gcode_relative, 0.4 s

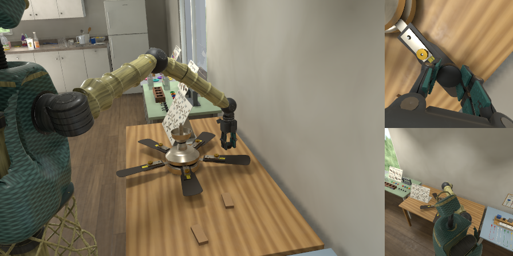R 812 -651 903, -1 0 -100, 63 -78 0, 43. Base. Camera -845 -902 1708, 89 25 -39, 25 -97 -4

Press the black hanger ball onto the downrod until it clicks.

G91 G1 X-1.2 Y-2.4 Z0.0 A0.0 B0.0 C0.0 S33.1
M100 (base) 0.0 0.0 1.5
